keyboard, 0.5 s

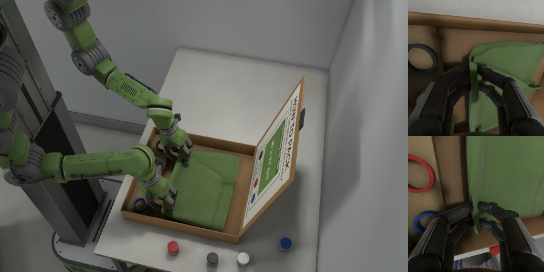R -130 1173 589, 24 97 -5, 95 -24 -20, 3, tips 17 -9 146, 18 9 145, -18 11 145, -18 -9 145. L -82 1173 782, 24 97 -6, 94 -25 -23, 3, tips 19 5 146, 18 -14 146, -18 -11 146, -18 9 145. Base. Camera 1220, 0 80 60, 100 0 0

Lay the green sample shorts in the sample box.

R> a9 f7 w2 q2 j1 x3 L> a9 f7 w3 j1 x3
